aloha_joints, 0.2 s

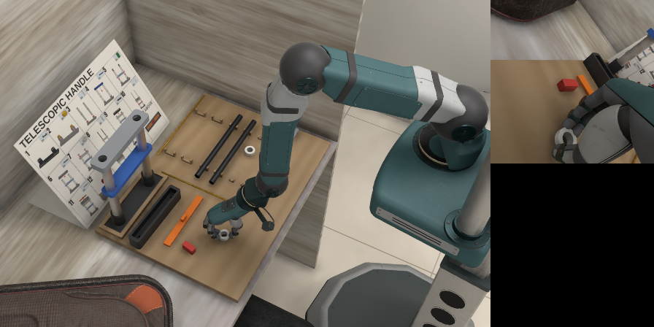R joints -34 63 115 -35 0, 450 284 39, 0 0 -100, 83 56 0, 20, tips 16 29 124, 21 64 125, 4 64 125. Torso joints 745. Base. Camera -82 989 1456, 34 -51 -79, -83 -56 1
[-0.597, 1.094, 2.014, -0.614, 0.006, 0.21, 0.016, 0.029, 0.124, 0.021, 0.064, 0.125, 0.004, 0.064, 0.125, 0.745, 0.000, 0.000, 0.000]

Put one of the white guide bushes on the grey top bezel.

[-0.595, 1.052, 2.029, -0.587, 0.005, 0.06, 0.016, 0.041, 0.121, 0.020, 0.056, 0.123, 0.004, 0.060, 0.124, 0.745, 0.000, 0.000, 0.000]
